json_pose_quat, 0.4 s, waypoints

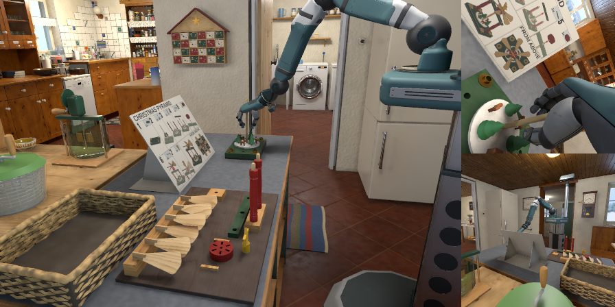R 695 -1 126, 24 -25 -94, 93 33 14, 26, tips 15 27 124, 24 68 125, 7 68 125. Base. Camera -15 1165 479, 54 -77 -34, -83 -56 -3
{"arm": {"position": [0.695, -0.001, 0.126], "rotation": [0.172, 0.576, 0.798, -0.035], "gripper": 0.026, "thumb": [0.015, 0.027, 0.124], "index": [0.024, 0.068, 0.125], "middle": [0.007, 0.068, 0.125]}, "base": [0.000, 0.000, 0.000]}

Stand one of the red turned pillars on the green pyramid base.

{"arm": {"position": [0.691, 0.011, 0.131], "rotation": [0.168, 0.574, 0.801, -0.028], "gripper": 0.025, "thumb": [0.015, 0.027, 0.125], "index": [0.024, 0.067, 0.125], "middle": [0.007, 0.067, 0.125]}}
